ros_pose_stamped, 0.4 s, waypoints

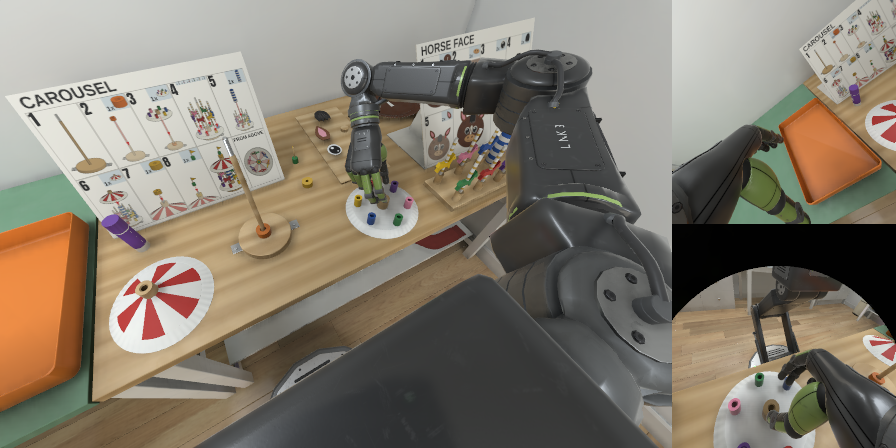R 376 -313 80, -29 -28 -91, -68 73 0, 44, tips 15 17 125, 24 76 125, 6 76 126, -10 40 66, -21 39 60. L 331 483 300, -1 0 -100, -100 0 1, 96, tips 15 12 123, 21 -106 124, 4 -106 125, -13 -107 122, -28 -104 102. Base. Head -29 54. Camera 85 -34 486, 51 -28 -81, -48 -88 0
right_pose: {position: {x: 0.3764, y: -0.3133, z: 0.0804}, orientation: {x: 0.360, y: -0.910, z: 0.077, w: 0.193}}
right_gripper: {position: 0.0443}
right_thumb: {thumb_x: 0.0153, thumb_y: 0.0171, thumb_z: 0.1247}
right_index: {index_x: 0.0237, index_y: 0.0765, index_z: 0.1250}
right_middle: {middle_x: 0.0060, middle_y: 0.0762, middle_z: 0.1255}
right_ring: {ring_x: -0.0099, ring_y: 0.0403, ring_z: 0.0663}
right_little: {little_x: -0.0213, little_y: 0.0392, little_z: 0.0597}
left_pose: {position: {x: 0.3305, y: 0.4829, z: 0.3000}, orientation: {x: 0.708, y: -0.706, z: -0.002, w: 0.003}}
left_gripper: {position: 0.0960}
left_thumb: {thumb_x: 0.0151, thumb_y: 0.0120, thumb_z: 0.1231}
left_index: {index_x: 0.0211, index_y: -0.1056, index_z: 0.1242}
left_middle: {middle_x: 0.0040, middle_y: -0.1062, middle_z: 0.1253}
left_ring: {ring_x: -0.0125, ring_y: -0.1069, ring_z: 0.1215}
left_little: {little_x: -0.0281, little_y: -0.1044, little_z: 0.1022}
base: {forward: 0.0000, left: 0.0000, turn_left: 0.000}
head: {pan: -0.498, tilt: 0.949}

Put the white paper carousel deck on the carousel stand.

right_pose: {position: {x: 0.3729, y: -0.3246, z: 0.0639}, orientation: {x: 0.416, y: -0.885, z: 0.091, w: 0.189}}
right_gripper: {position: 0.0445}
right_thumb: {thumb_x: 0.0154, thumb_y: 0.0171, thumb_z: 0.1248}
right_index: {index_x: 0.0237, index_y: 0.0767, index_z: 0.1250}
right_middle: {middle_x: 0.0060, middle_y: 0.0769, middle_z: 0.1248}
right_ring: {ring_x: -0.0100, ring_y: 0.0403, ring_z: 0.0664}
right_little: {little_x: -0.0210, little_y: 0.0392, little_z: 0.0597}
left_pose: {position: {x: 0.3305, y: 0.4829, z: 0.3004}, orientation: {x: 0.708, y: -0.706, z: -0.002, w: 0.004}}
base: {forward: -0.0002, left: 0.0000, turn_left: 0.000}
head: {pan: -0.497, tilt: 0.949}
